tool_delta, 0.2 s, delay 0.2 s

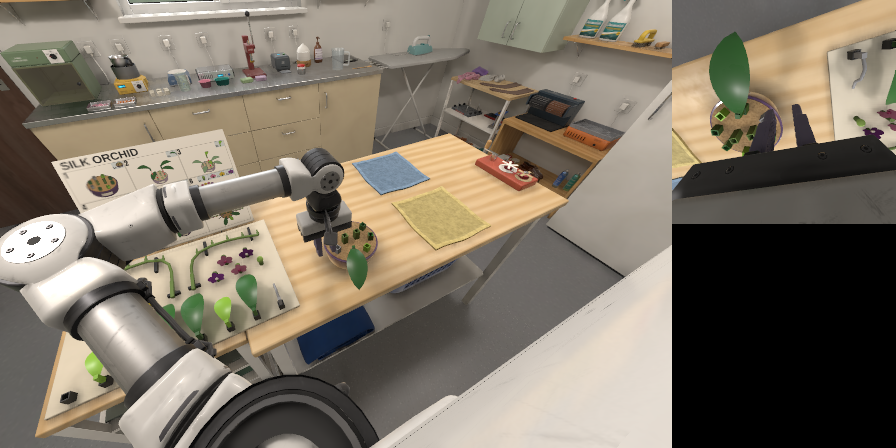R -24 476 380, 1 100 1, -92 1 -40, 24. Base. Camera 606, 0 72 70, 100 0 0

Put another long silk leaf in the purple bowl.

R513581506499499415500 B500500500
